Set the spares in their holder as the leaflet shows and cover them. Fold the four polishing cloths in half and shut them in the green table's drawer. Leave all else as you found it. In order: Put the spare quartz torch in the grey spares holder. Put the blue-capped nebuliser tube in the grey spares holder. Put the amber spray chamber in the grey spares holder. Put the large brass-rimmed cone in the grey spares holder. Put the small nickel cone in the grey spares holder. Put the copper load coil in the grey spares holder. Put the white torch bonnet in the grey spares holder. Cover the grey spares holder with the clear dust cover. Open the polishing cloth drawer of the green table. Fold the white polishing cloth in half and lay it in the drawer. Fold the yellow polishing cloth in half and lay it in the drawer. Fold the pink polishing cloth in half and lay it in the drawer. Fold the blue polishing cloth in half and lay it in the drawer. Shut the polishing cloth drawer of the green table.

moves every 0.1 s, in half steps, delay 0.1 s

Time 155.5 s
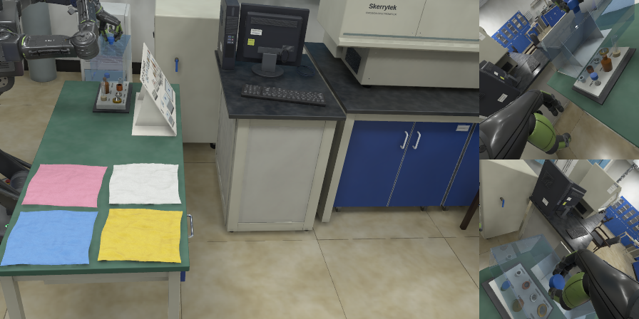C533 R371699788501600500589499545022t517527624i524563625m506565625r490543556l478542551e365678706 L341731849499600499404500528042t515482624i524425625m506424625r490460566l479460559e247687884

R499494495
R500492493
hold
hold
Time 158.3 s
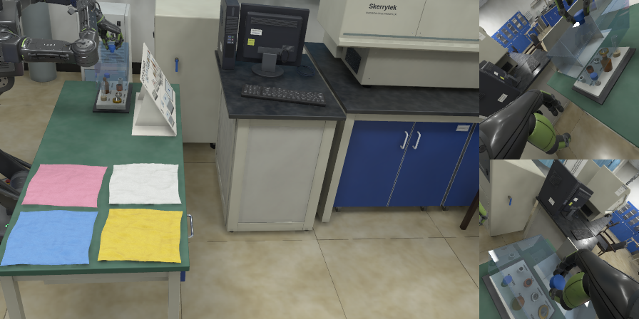C533 R372708787501600500586499552022t515527624i522563625m506565625r490543556l478542551e365684702 L341731849499600499404500528042t515482624i524425625m506424625r490460566l479460559e247687884

R499506497
R498506496
R498506496
R499506497
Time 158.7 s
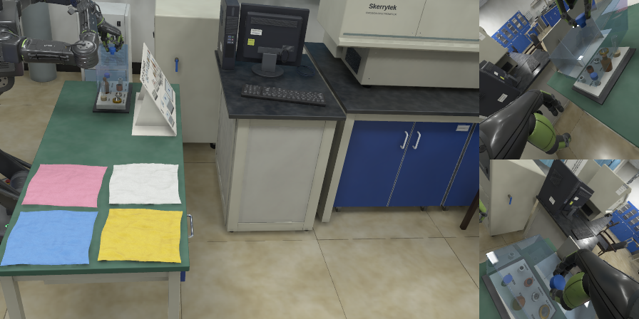C533 R372711787501600500586499552022t514527624i523563625m506565625r490543556l478542551e365686702 L341731849499600499404500528042t515482624i524425625m506424625r490460566l479460559e247687884

R499506497
R499506497
R497506498
R497504498
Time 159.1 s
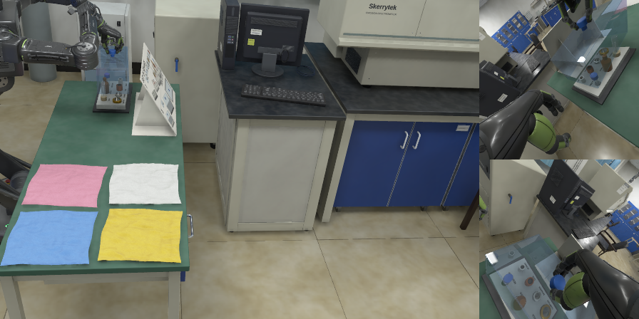C533 R372713787501600500586499552022t513527624i523563625m506565626r490543556l478542551e365688702 L341731849499600499404500528042t515482624i524425625m506424625r490460566l479460559e247687884

R498504496
R499506497
R499508497500498500500
R499506497
